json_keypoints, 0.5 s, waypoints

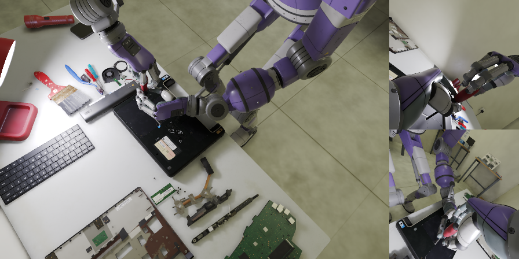R 417 -83 161, 4 3 -100, -35 94 1, 39, tips 15 20 124, 24 74 126, 7 74 126, -10 40 66. L 425 -82 107, 21 -98 -2, -98 -21 -5, 10, tips 16 -30 125, 21 -54 126, 4 -55 125, -9 -35 99. Base. Camera 655 340 788, -35 -30 -89, -76 65 8
{"right": {"points": [413.2, -86.6, 280.5, 427.8, -111.1, 160.2, 407.0, -55.4, 161.0], "thumb": [14.5, 19.8, 124.3], "index": [24.1, 74.2, 125.5], "middle": [6.6, 74.3, 125.5], "ring": [-10.2, 40.4, 66.0]}, "left": {"points": [399.9, 35.2, 109.0, 410.8, -85.2, 106.1, 439.7, -78.9, 107.5], "thumb": [15.5, -29.9, 124.8], "index": [21.0, -54.2, 125.7], "middle": [3.9, -54.7, 125.3], "ring": [-9.1, -35.0, 99.5]}, "base": [0.0, 0.0, 0.000]}

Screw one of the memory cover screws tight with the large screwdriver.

{"right": {"points": [414.7, -84.3, 281.4, 448.1, -82.1, 162.3, 387.5, -80.0, 160.8], "thumb": [14.6, 18.8, 124.3], "middle": [6.6, 74.8, 125.5], "ring": [-10.2, 40.6, 65.8]}, "left": {"points": [399.9, 35.4, 108.7, 410.7, -85.0, 106.0, 439.9, -78.7, 107.4], "index": [21.1, -54.0, 125.6], "middle": [3.9, -54.8, 125.3], "ring": [-9.1, -35.1, 99.5]}, "base": [0.0, 0.2, 0.000]}
